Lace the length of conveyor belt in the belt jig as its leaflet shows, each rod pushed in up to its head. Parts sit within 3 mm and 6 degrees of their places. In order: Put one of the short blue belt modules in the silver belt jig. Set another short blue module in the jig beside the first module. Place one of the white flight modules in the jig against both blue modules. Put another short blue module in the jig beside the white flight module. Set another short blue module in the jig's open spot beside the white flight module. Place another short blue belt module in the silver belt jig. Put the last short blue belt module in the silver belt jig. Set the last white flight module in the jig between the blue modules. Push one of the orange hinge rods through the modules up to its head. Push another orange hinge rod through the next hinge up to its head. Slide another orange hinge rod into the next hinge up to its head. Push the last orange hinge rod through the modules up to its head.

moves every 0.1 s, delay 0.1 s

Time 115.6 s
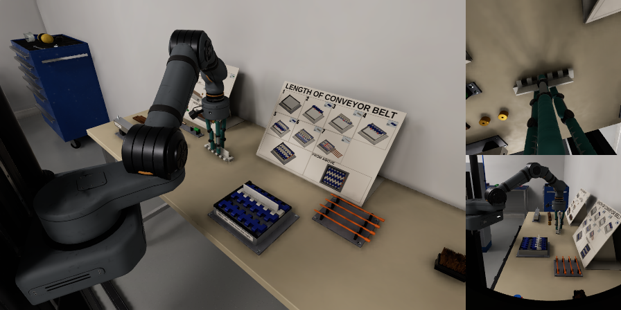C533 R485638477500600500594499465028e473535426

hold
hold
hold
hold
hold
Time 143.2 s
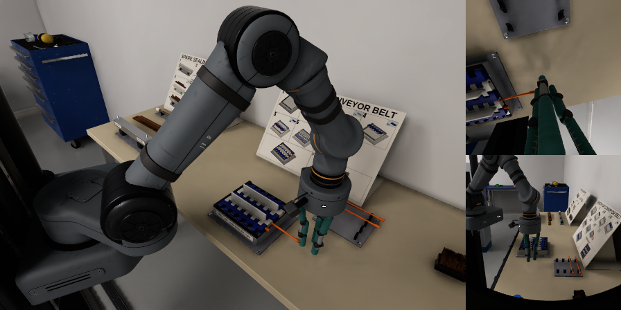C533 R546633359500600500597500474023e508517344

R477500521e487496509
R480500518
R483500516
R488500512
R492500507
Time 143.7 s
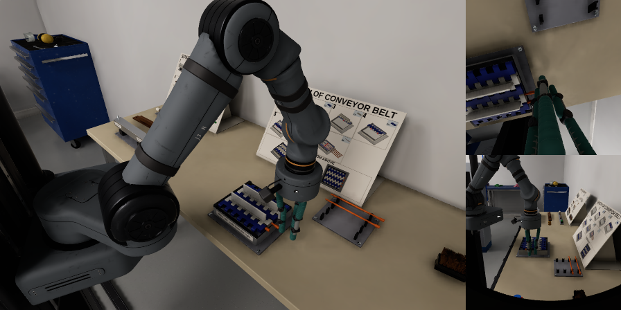C533 R536633369500600500597500474023e502514350

R496500504
R498500502
hold
hold
R502499498
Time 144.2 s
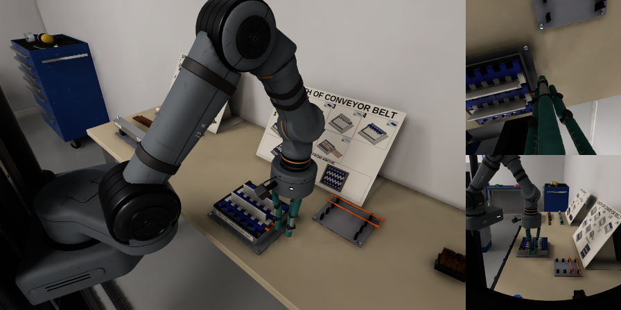C533 R534633371500600500597500474023e501514351

R505498497
R510495499
R516493503501500499500
R528494509
R539497513501500498500
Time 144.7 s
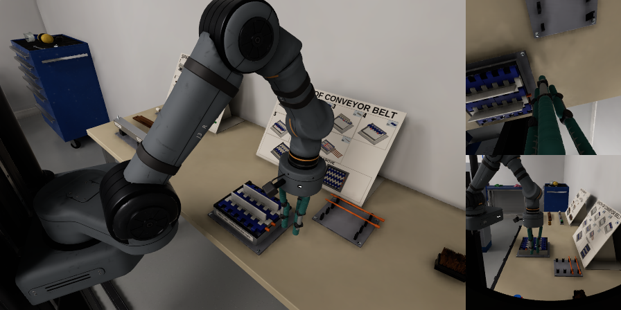C533 R540631371501600501597500474023e502514351

R546499516502500498500
R548500516502500498500
R549501515502500497500
R548501516502500497500
R547501516502501497500
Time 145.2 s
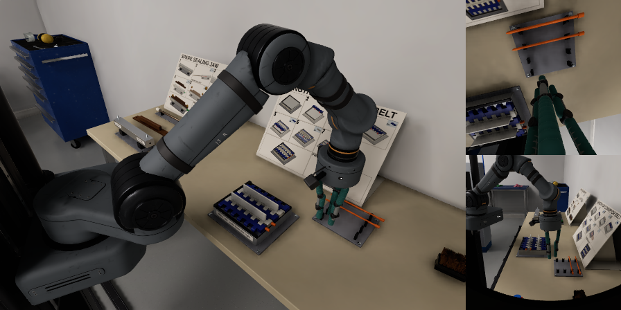C533 R565631378503600504597498474023e515524356

R544501514502500497500
R537501511502500497500
R528500509
R518500506501500498500
R510500504501500498500
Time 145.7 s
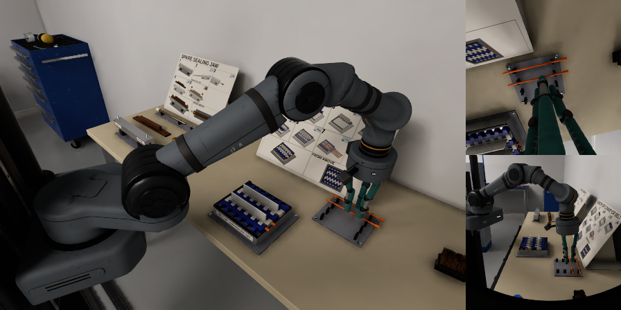C533 R584631384506600507596496474023e526538361

hold
hold
hold
hold
hold
R500505500
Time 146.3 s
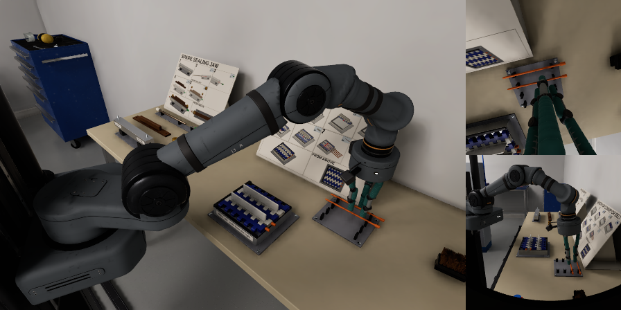C533 R587631385508599507596495474023e527539362

R501510499
R501513499
R501513499
R500511500
R500506500
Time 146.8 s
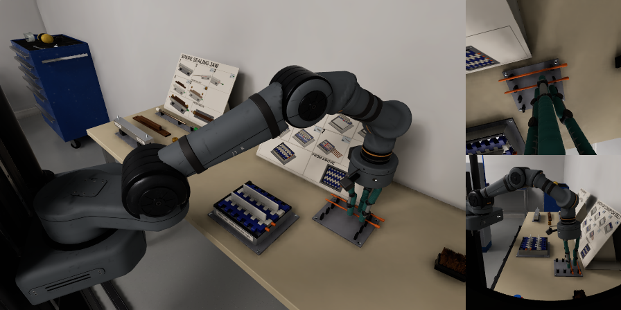C533 R587636384507599507596495473024e528542362

R500503500
hold
R500500500
R500499500500500500476
hold
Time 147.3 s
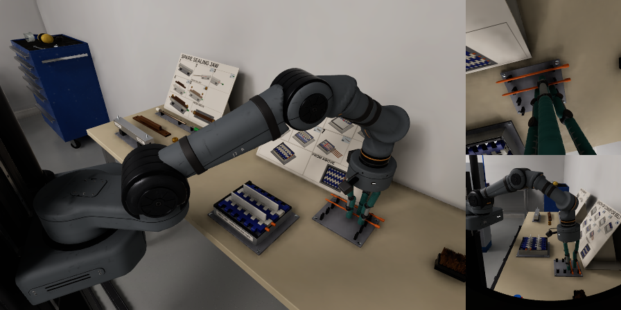C533 R587638384508599507596495474023e529542362

R500500500
hold
hold
hold
hold
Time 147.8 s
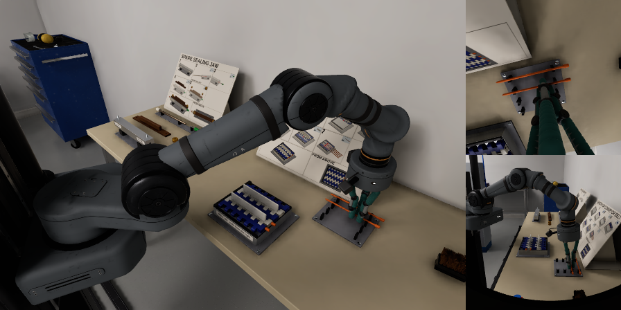C533 R587638384508599507596495474010e529542362

hold
hold
hold
R500495500
R499490499
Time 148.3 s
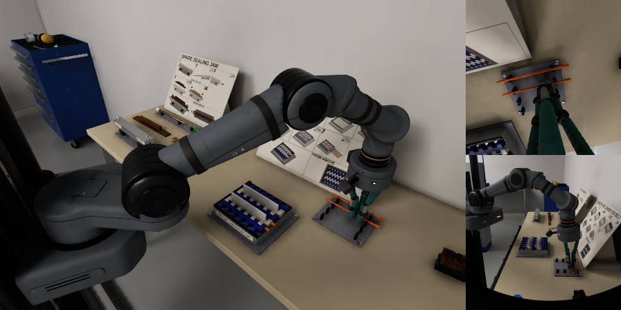C533 R587638384508599507596495474009e529542362

R492489495
R484491489499500501500
R473494481498500502500
R464497475498500503500
R459499472498500503500
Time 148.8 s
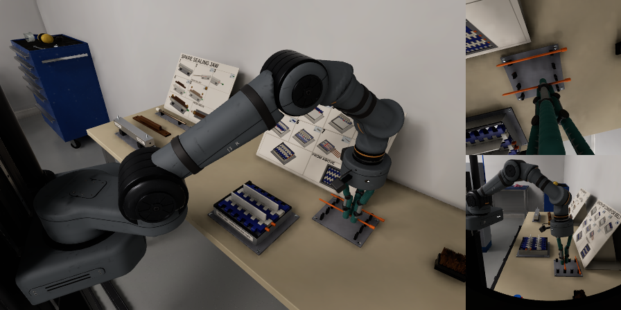C533 R578633379507600506596495474009e524534359

R457500470497500503500
R458502471497500504500
R461502473497500504500e482486482
R467502477
R475501482498500503500
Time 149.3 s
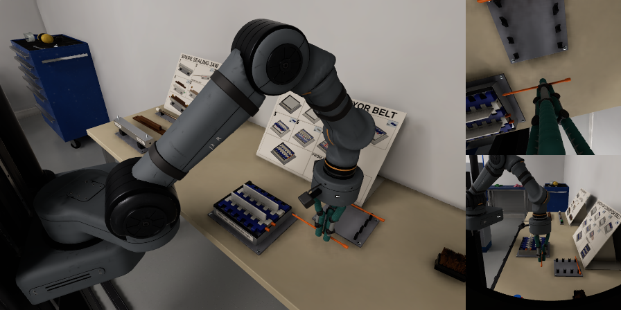C533 R556634364502600501596498474009e512521348

R484501489
R492501495
hold
hold
R500500500
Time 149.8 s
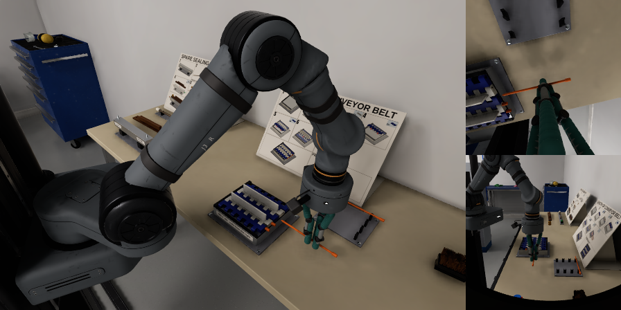C533 R550634360500600500596500474009e509518345

hold
hold
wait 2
R499500501
R498499503
R496499504
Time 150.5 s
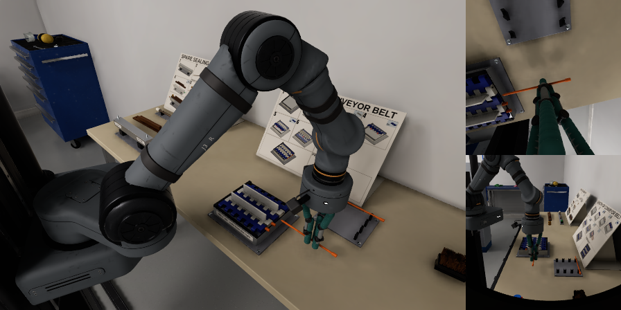C533 R549634360500600500596500473009e509518345

R494500505500499500500
R492500507
R490500510
R487500513
R485500515
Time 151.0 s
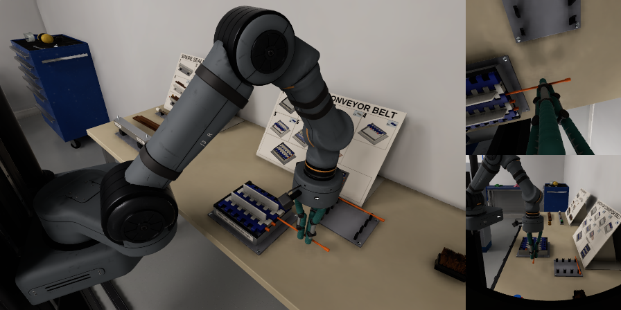C533 R546634363500600500597500474009e507517347

R483500515
R484500515
R487500512
R492500508
R496500504
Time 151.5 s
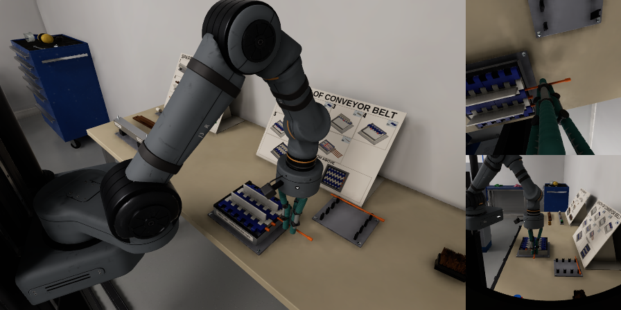C533 R537634372500600500597499474009e503515352

R498500502
hold
hold
hold
R500500499500500500514
hold
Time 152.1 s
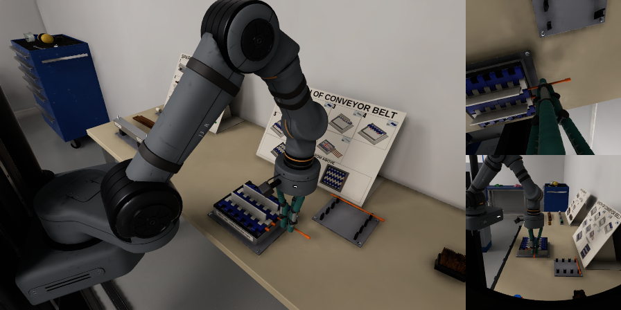C533 R537634373500600500597500474009e502515353

hold
hold
hold
hold
R502500497
R507500492
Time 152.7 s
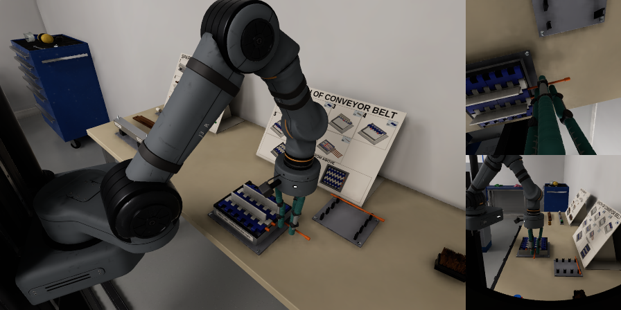C533 R537634373500600500597500474024e502515353

R515500485
R523499478
R527500474
R528500474
R524500479
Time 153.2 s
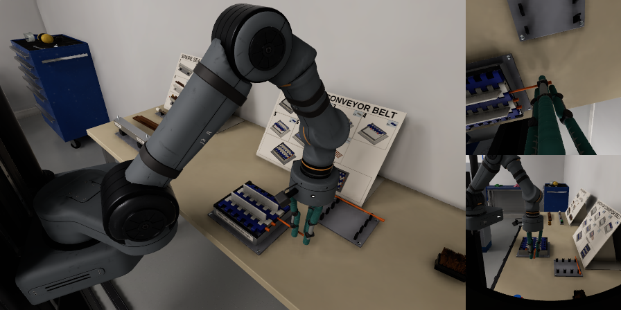C533 R546633363500600500597500474024e507517347

R520499486
R515500495
R510500504
R503500509
R495500510
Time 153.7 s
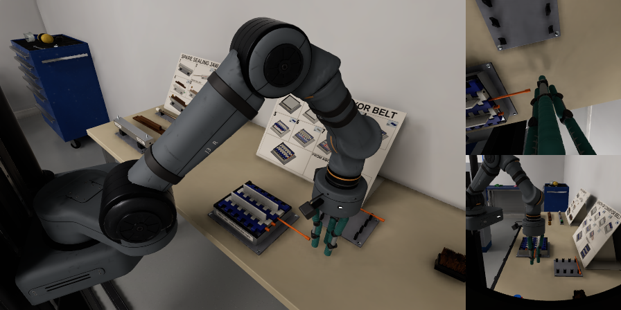C533 R555633357500600500597500474024e512520344

R487500513
R481500518
R478500521
R477500522
R479500520
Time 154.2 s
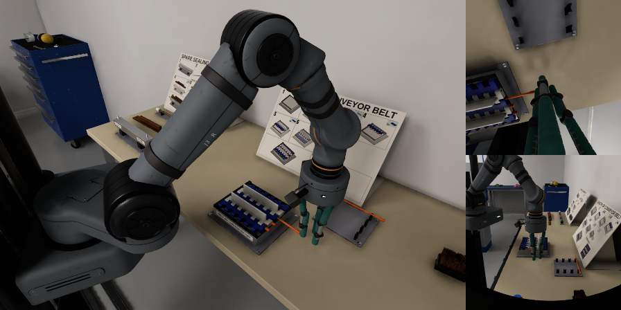C533 R548633366500600500597500474024e508518349

R482500517
R486500513
R491500509
R494500505
R496500503
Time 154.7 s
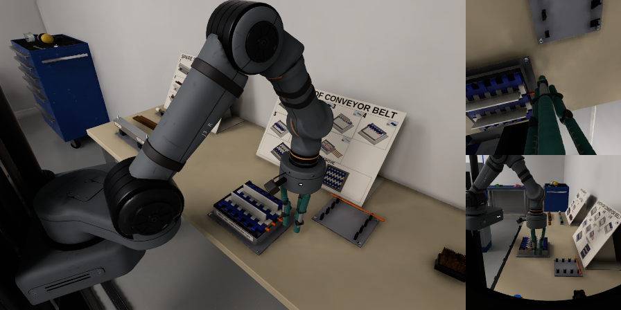C533 R540633374501600500597499474023e504516355

hold
hold
R500500500
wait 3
R502499498
R505498497
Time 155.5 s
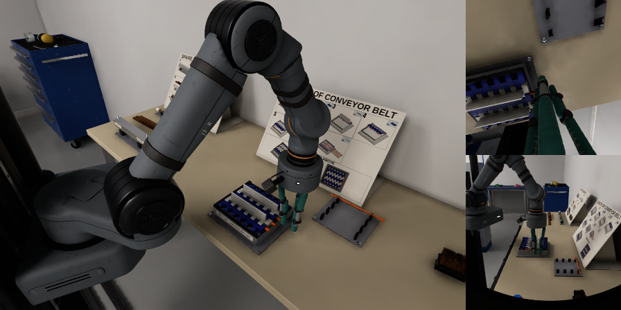C533 R539633375500600500597500474024e503515355

R510495500501500499500
R517493505
R529494510502500498500
R540497514503500497500
R547499516504500496500
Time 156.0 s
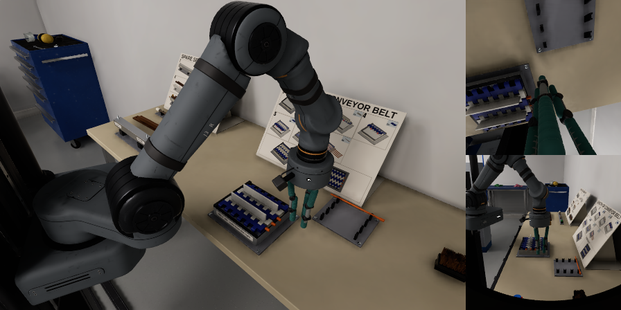C533 R547631377502600502597499474024e506517355

R548500517505500495500
R549501517505500495500
R549501517504500495500
R548501517504500495500
R545501516504500495500
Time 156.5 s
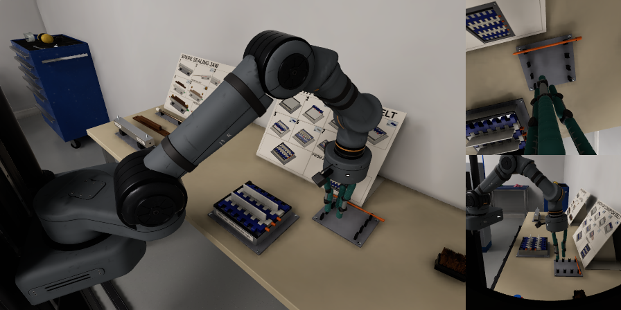C533 R573631385509599509596494474023e519528359

R537500512503500496500
R528500509502500497500
R518500507502500497500
R510500504
R505499501
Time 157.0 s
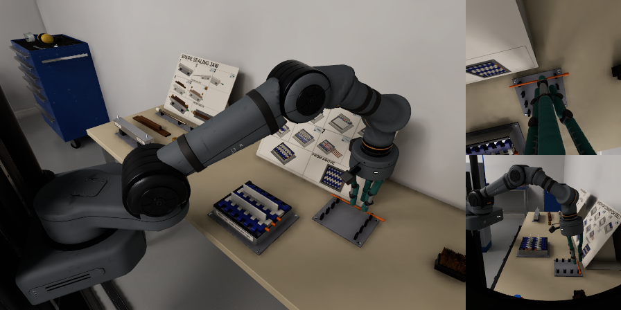C533 R591631391514598514596490474024e527539362

hold
hold
hold
hold
R500505500
R500510500500501500500
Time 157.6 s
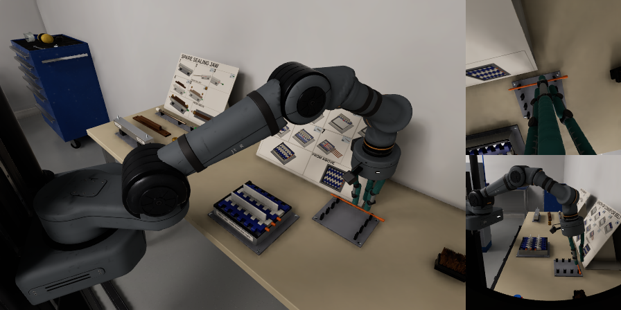C533 R592631391515598515596489474024e527540363

R500514500
R500515500
R500511500
R500506500
R500503500
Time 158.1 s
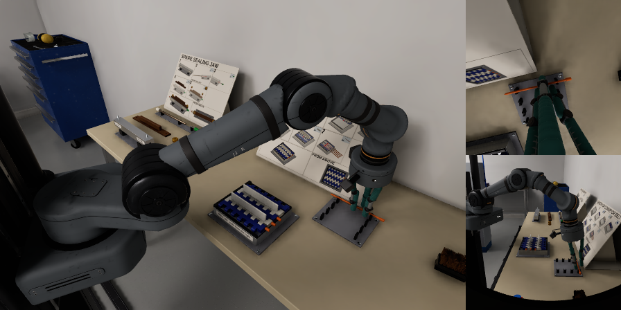C533 R592637391515598514596489473023e529543363

hold
hold
R500500500500500500476
hold
hold
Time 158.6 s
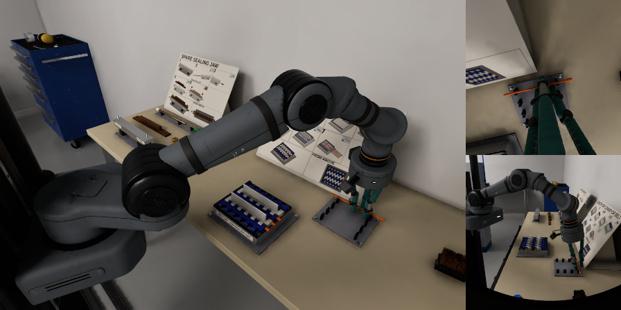C533 R592638391515598514596489473022e529543363

hold
hold
hold
hold
hold
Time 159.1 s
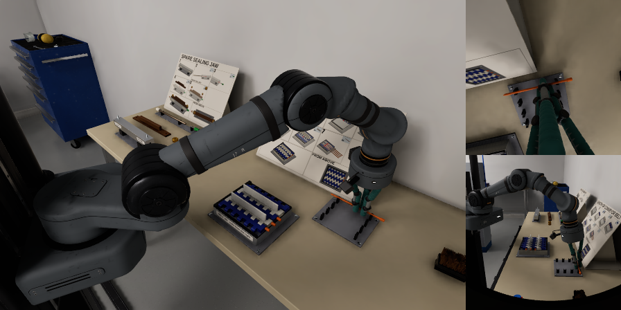C533 R592638391515598514596489473010e529543363

hold
hold
R500495501
R498490500
R492488495500500501500
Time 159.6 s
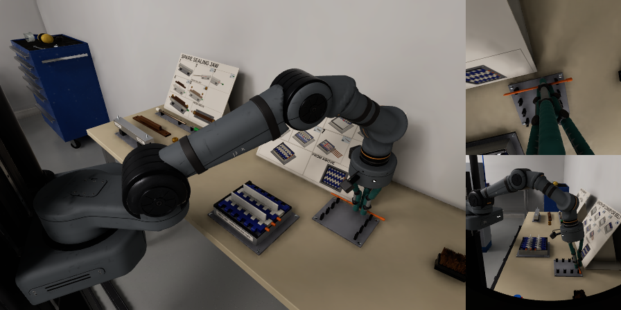C533 R592637391515598514596489473009e529543363

R484490488498500502500
R472494479497500503500
R462498473496500504500e483476483
R457499469495500505500e482478482
R456500469495500506500
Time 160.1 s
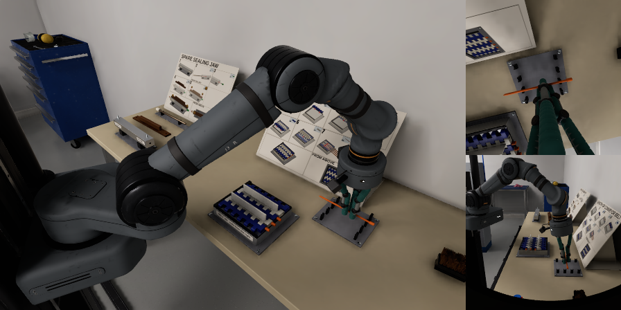C533 R578633381511599510596492473009e522532357

R457502470495500506500
R460502472494500506500
R466502476495500505500
R474501482497500504500
R484501489498500503500
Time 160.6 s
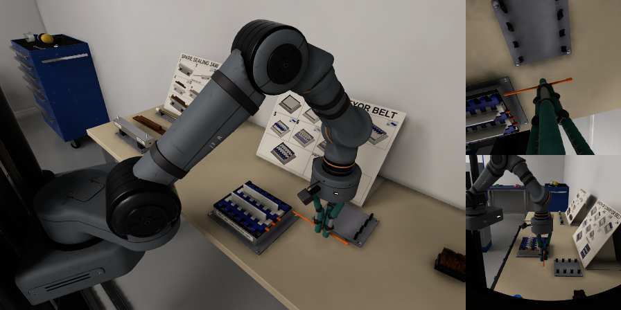C533 R557634367503600502596498474009e513522350

R492501494
R497501497499500501500
R499500499
hold
hold
hold
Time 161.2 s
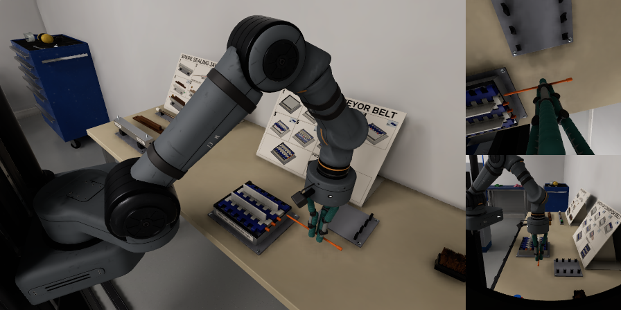C533 R553634365501600500596499474009e511520349

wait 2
R499500501
R498500503
R496500504
R494500505
R493499507
R491499509
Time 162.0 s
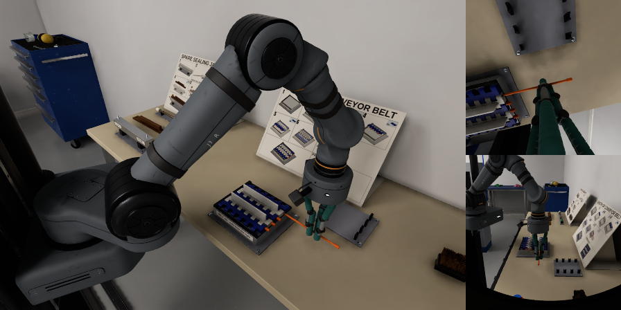C533 R552634366501600500596499474009e510520350

R488500512
R485500514
R484500515
R484500514
R489500511
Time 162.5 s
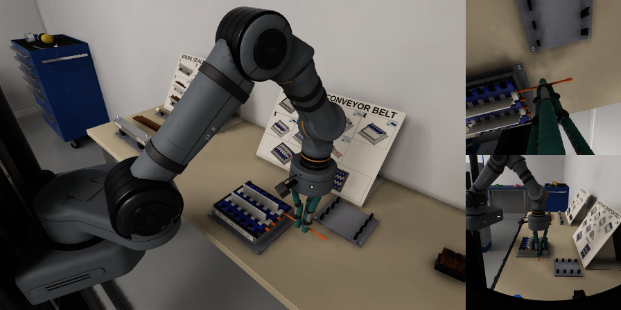C533 R546634372501600500596499474009e507518354

R493500507
R496500504
R497500502
hold
hold
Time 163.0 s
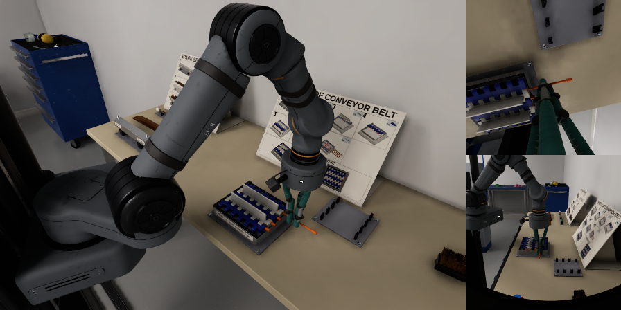C533 R541634377501600500596499474009e505517356

hold
R500500500500500500515
hold
hold
hold
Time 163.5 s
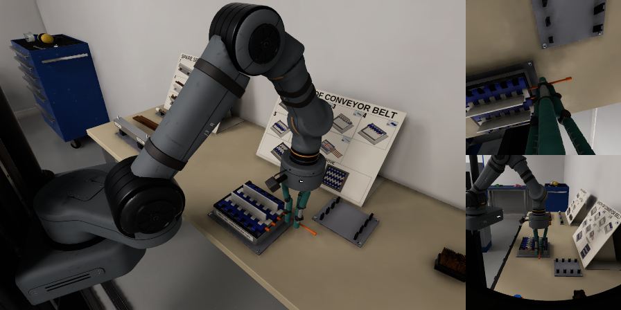C533 R541634377501600500596499474020e505517356

hold
hold
R503500497
R507500492
R515500484
R524499476
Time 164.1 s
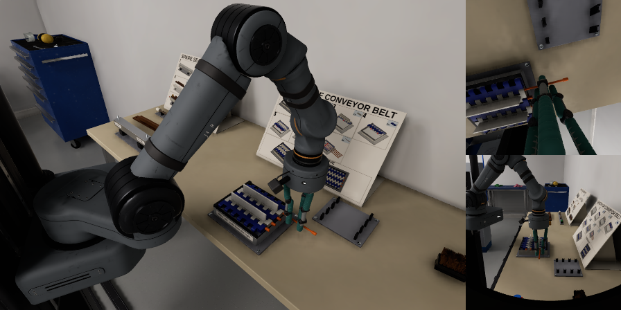C533 R543634375501600500596499474024e505517356

R529499472
R529499472
R525500478
R520500487500500500500
R515500496
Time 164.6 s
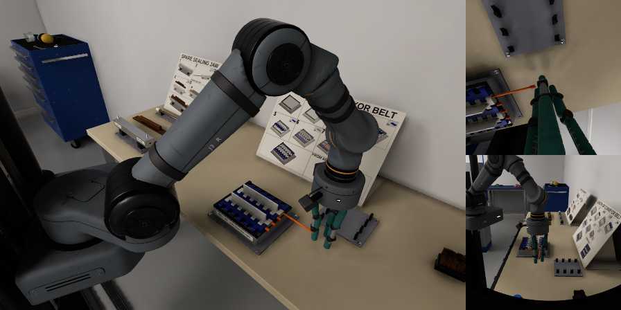C533 R556633362500600500596500474024e513521347

R510500504
R503500508
R495499510
R487499513
R481500518
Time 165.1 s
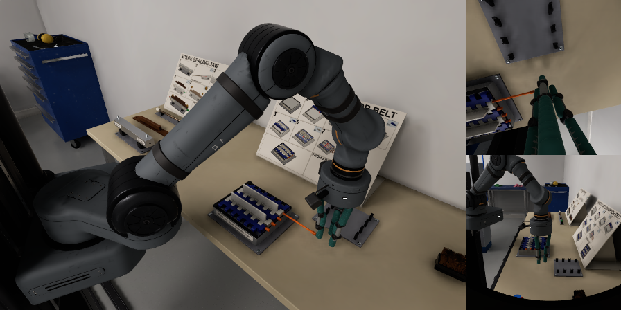C533 R559633364500600500596500474024e515523349

R478500522
R477500523
R477500521
R480500518
R485500514
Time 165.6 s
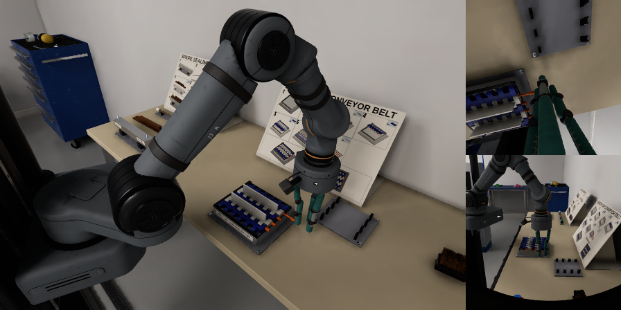C533 R547633376501600500596499474024e509519355

R491500509
R494500505
R497500503
R498500502
hold
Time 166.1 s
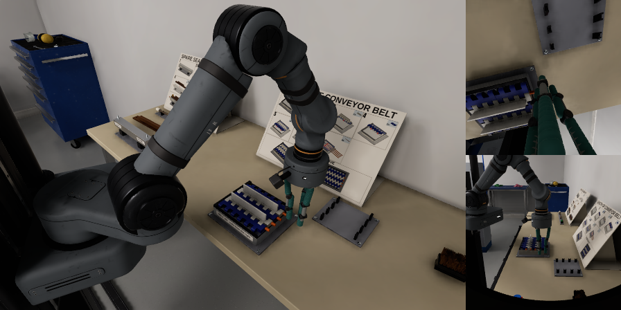C533 R543633380500600500596500474024e506517358

hold
hold
R502498498
R504495496
R505485492
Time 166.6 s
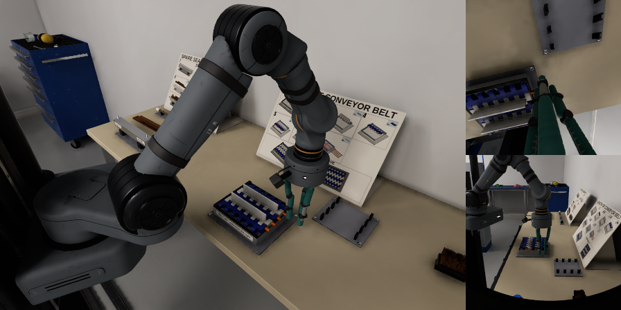C533 R544633379500600500596500474025e506517358

R505474489
R507465481
R510461474500500500539
R510465474
R508474479
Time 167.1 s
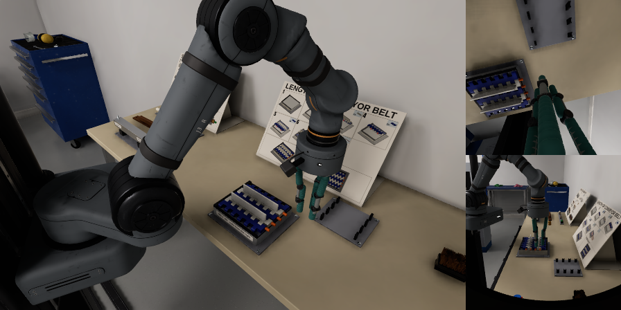C533 R548616370501600501597499474027e501511350

R506484486
R504491493
R501496497
R500499499
hold
